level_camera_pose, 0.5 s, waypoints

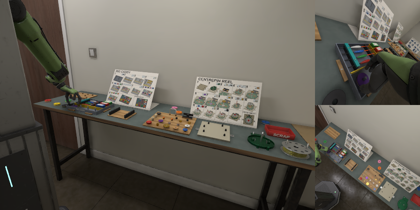R -619 410 1204, 2 100 1, 98 -2 19, 50, tips 15 14 125, 24 78 125, 6 79 126, -10 43 55. Base. Camera 455, 1 32 95, 100 -3 0
R345602551502600501598498519050t500500500i500500500m500500500r500500500 B500500500

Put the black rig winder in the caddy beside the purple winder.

R341596555500600500588500547059t500497500i500505500m500505500r500497510
